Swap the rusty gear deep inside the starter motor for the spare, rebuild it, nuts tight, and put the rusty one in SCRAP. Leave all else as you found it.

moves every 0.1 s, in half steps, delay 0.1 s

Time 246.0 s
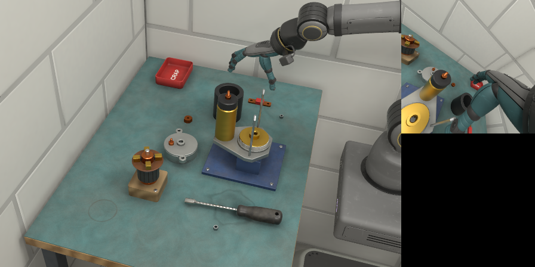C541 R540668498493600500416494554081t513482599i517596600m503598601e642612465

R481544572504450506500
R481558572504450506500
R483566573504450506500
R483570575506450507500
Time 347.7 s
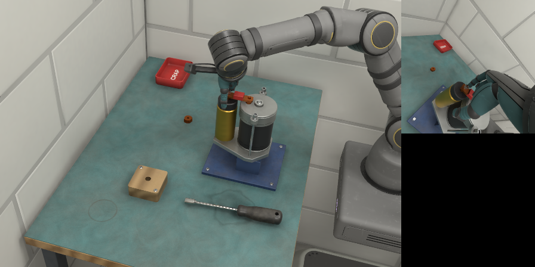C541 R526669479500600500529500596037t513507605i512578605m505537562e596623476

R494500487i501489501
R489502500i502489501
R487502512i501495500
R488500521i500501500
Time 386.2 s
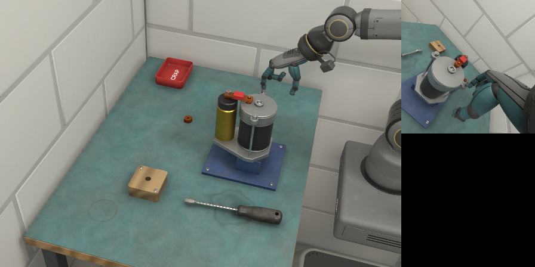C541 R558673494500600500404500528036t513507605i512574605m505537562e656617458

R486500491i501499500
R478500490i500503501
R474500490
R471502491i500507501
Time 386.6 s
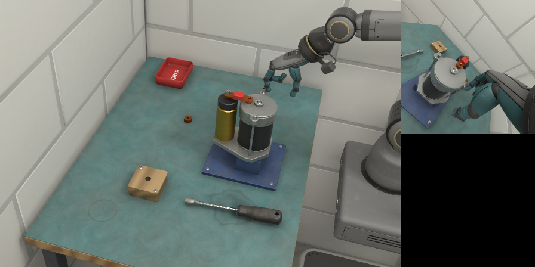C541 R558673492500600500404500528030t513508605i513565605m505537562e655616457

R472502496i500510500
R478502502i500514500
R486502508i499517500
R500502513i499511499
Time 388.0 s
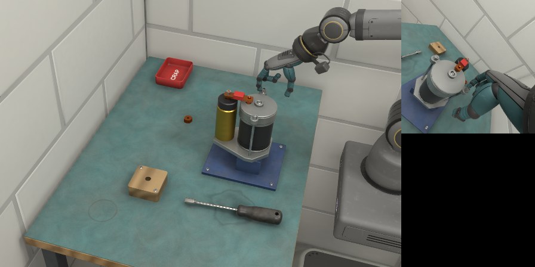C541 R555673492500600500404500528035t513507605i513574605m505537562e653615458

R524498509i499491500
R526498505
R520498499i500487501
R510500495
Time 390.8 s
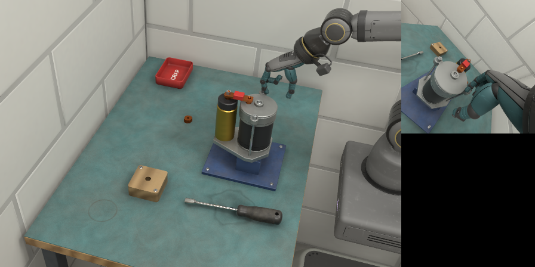C541 R555673490500600500404500528030t513508605i514563605m505537562e653616458

R500500513i499511499
R510500512i499500500
R518500513i500496501
R525500514i500494501
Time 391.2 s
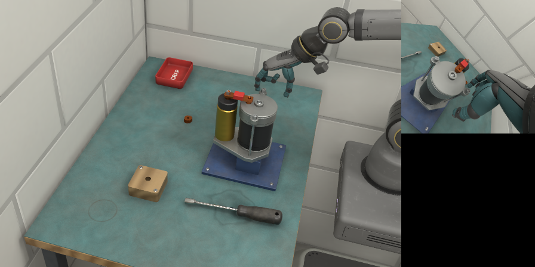C541 R555673492500600500404500528036t513508605i513576605m505537562e652615459

R526502510i500495500
R525502507i500492500
R517500500i501490500
R510500495i502489500
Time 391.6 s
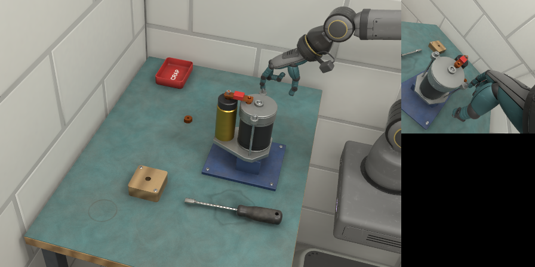C541 R558673494500600500404500528036t513507605i511575605m505537562e655616458

R497500490
R486500491i501500500
R478500490i500503501
R474500490
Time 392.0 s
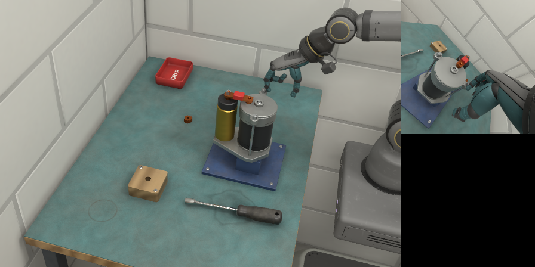C541 R558673492500600500404500528031t513507605i513566605m505537562e656617457

R471500491i499507501
R472502496i499510500
R476500502i499514500
R486500508i499517500
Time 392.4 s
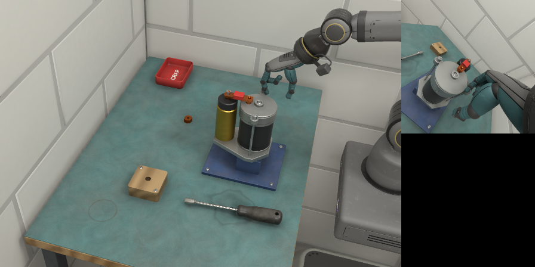C541 R555673490500600500404500528029t513508605i514561605m505537562e653616458

R500500513i499512499
R512500513i500501500
R518500513i500496500
R523502513i500494500
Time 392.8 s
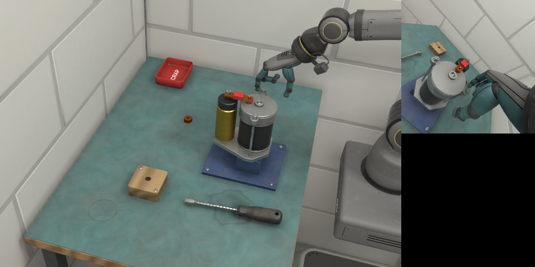C541 R555673492500600500404500528036t513508605i512576605m505537562e652615459

R524502511
R525500507i500492500
R519500501i501491501
R510500495i502490501
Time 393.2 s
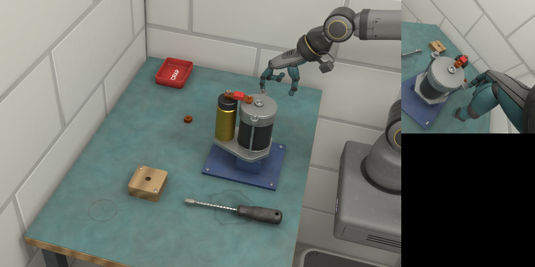C541 R558673494500600500404500528036t513507605i511576605m505537562e655616458

R497500490i502492501
R486500491i501499500
R478500490i500502500
R474500490i500504500
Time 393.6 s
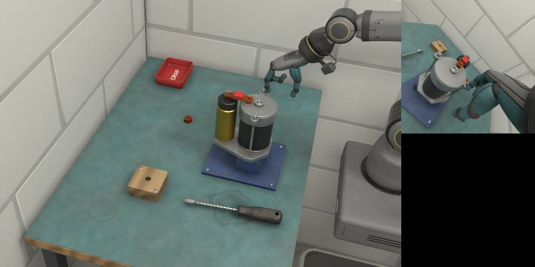C541 R558673492500600500404500528031t513508605i513566606m505537562e656617457

R471500491i499507500
R472500496i499510500
R477500500i499514500
R485500507i499518500
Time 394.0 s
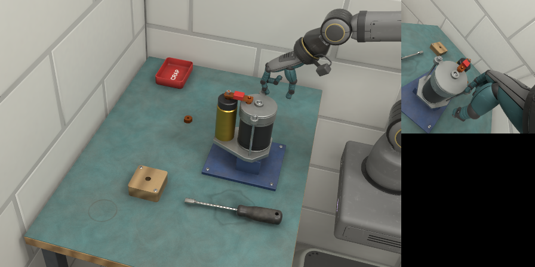C541 R555673490500600500404500528028t513508605i514560605m505537562e653616458

R499500515i499516499
R511500515i500503500
R520500514i500496501
R524500511i500494501
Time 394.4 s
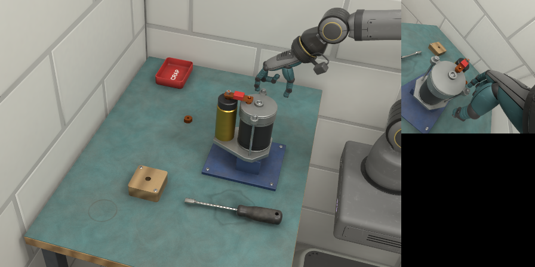C541 R555673492500600500404500528036t513508605i513577605m505537562e652615459

R524500509i500495500
R523500507i500492500
R519500501i501490500
R510500495i502489500
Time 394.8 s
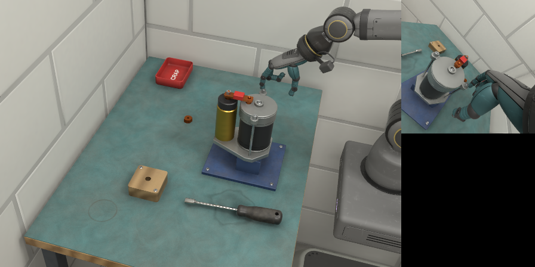C541 R558673493500600500404500528036t513507605i511576605m505537562e655616458

R497500490i502492500
R486500491i501500500
R478500490i500503501
R474500490
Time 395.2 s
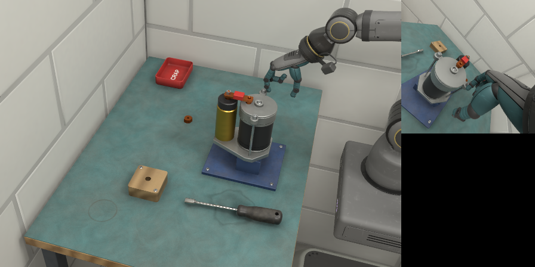C541 R558673492500600500404500528031t513508605i513566605m505537562e656617457

R471500491i499507501
R472500496i499510500
R478500502i499513500
R486500510i499516500
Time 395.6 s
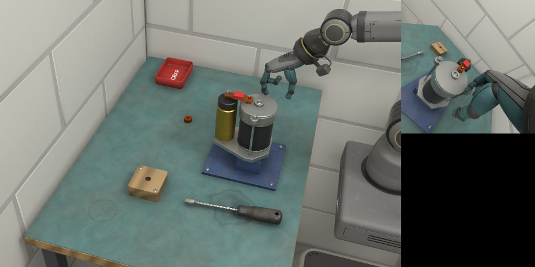C541 R555673490500600500404500528030t513508605i514563606m505537562e653616458

R500500513i499511499
R508500512i500501500
R509500510i500496500
R506500507i500495500
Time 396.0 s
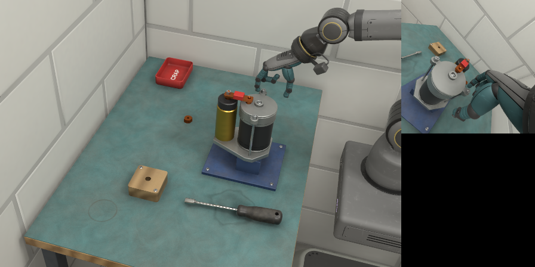C541 R554673492500600500404500528036t513508605i513575605m505537562e652615459

Ri500496500
Ri500495500
hold
Ri500494500
R504500501i500493500
R511500504
R519500507i501492500
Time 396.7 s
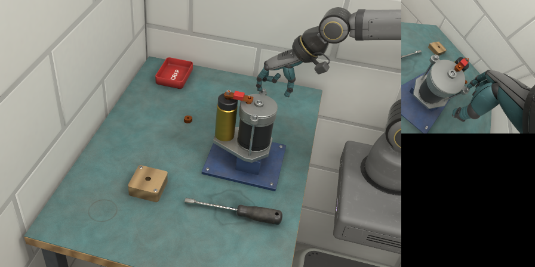C541 R555673492500600500404500528035t513507605i512574605m505537562e653615458

R524500509
R526500505i501489500
Ri501487501
R508502495i502489500
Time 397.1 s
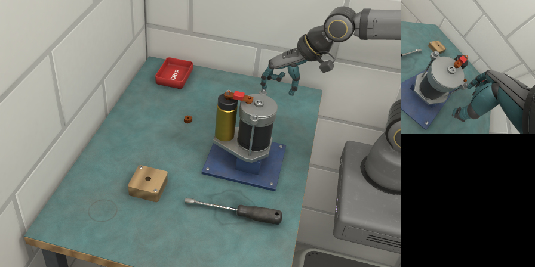C541 R558673494500600500404500528033t513507605i512570605m505537562e655616458

R495500492i500501500
R486500491i500505500
R479500488i499506500
R474500490
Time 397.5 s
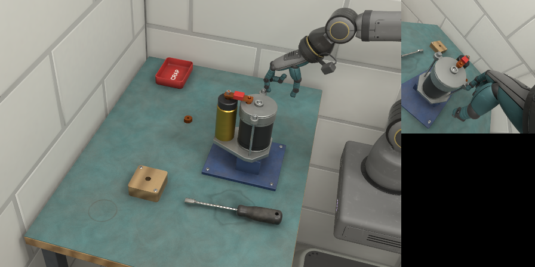C541 R558673492500600500404500528031t513508605i513566605m505537562e656617457

R471500491i500506500
R472500496i500510501
R478500502i500513501
R486500508i499517501
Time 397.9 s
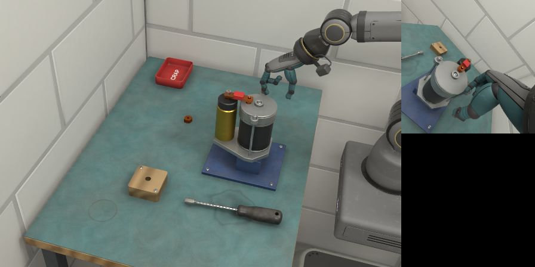C541 R555673490500600500404500528029t513508605i514561605m505537562e653616458

R500500513i499514499
R510500512i500501500
Ri500496500
R506500507i500494500
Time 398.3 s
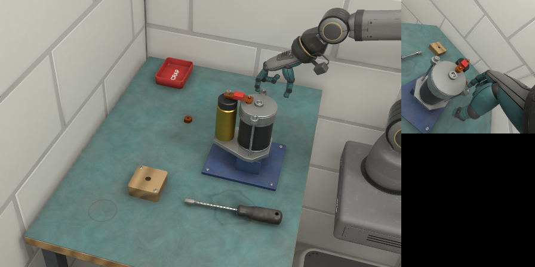C541 R555673492500600500404500528036t513508605i513576605m505537562e652615458

hold
Ri500495500
hold
Ri500494500
R503500503
R511500506i499493500
R518500509i499492500
R524500509
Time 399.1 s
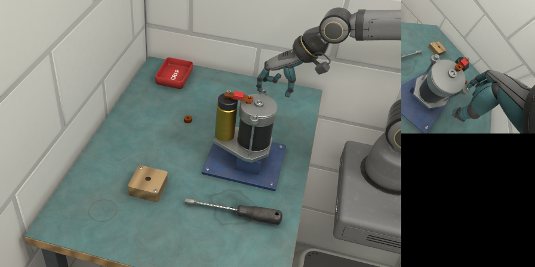C541 R555673492500600500404500528036t513507605i513575605m505537562e653615458

R525500507i499489500
R521500501i500486500
R510500495i502489500
R497500492i501500500
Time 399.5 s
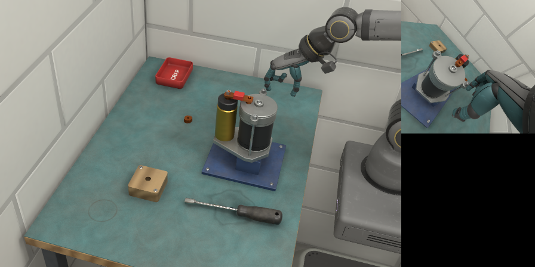C541 R559673493500600500404500528031t513507605i512565605m505537562e656617458

R486500491i501505501
R478500490i500507500
R474500490
R471500491i500506500
